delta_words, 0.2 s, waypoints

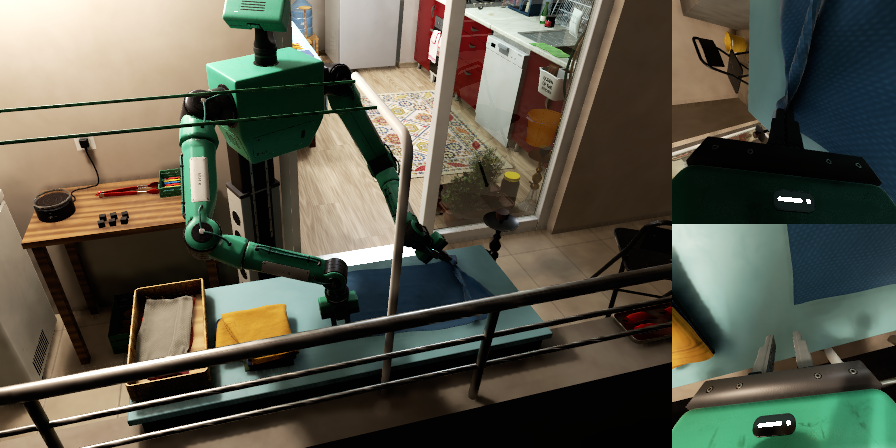R 25 1130 1055, 10 99 -5, 98 -9 19, 26. L 415 1171 1441, 73 66 18, -64 75 -15, 2. Base. Camera 2013, 0 58 82, 100 -1 0

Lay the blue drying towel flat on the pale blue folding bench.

R right 0 L left 8 down 3 near 2 tipnear 1 tipleft 3 open 3 B500500500
